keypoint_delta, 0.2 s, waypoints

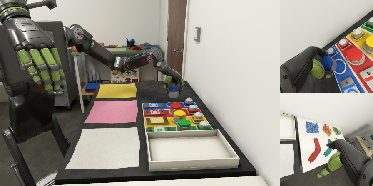R -219 144 440, 0 100 0, 77 0 -64, 96, tips 15 -12 123, 21 106 124, 4 106 125, -13 107 122, -28 104 102. L 174 404 987, 2 100 1, -100 2 -4, 49, tips 15 -14 124, 24 -78 125, 7 -77 125, -10 -43 56, -22 -42 51. Base. Camera 494, -1 38 92, 100 2 0

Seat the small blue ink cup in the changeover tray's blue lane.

R500500500500500500500500500 L495514484514499501487499500t502477496i499512498m500511497r500500500l500500500 B500500500
